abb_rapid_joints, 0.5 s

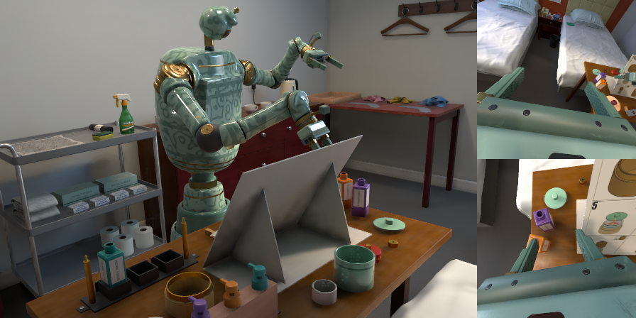R joints 60 26 -47 93 60 -106 -101, 641 -191 182, 60 -6 -80, -8 -100 1, 67. L joints -1 76 41 136 95 -73 -134, 458 350 430, 88 -25 -40, -28 -96 0, 110. Torso joints 318. Base. Camera 1044 -1397 534, -50 82 -27, 86 51 -4
T_ROB_R: MoveAbsJ [60.1,26.4,-46.6,93.0,60.0,-105.8,-100.6], vmax, fine, tool0;
T_ROB_R: g_MoveTo 67.2;
T_ROB_L: MoveAbsJ [-0.6,75.5,40.6,136.2,95.2,-73.1,-133.5], vmax, fine, tool0;
T_ROB_L: g_MoveTo 110.0;
Set_torso [317.8];
Set_base [0.0,0.0,0.0];

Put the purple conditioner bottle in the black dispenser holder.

T_ROB_R: MoveAbsJ [61.5,22.4,-49.3,83.5,54.9,-93.5,-110.5], vmax, fine, tool0;
T_ROB_L: MoveAbsJ [-0.5,75.5,40.7,136.2,95.2,-73.0,-133.6], vmax, fine, tool0;
Set_base [0.0,-0.1,0.0];
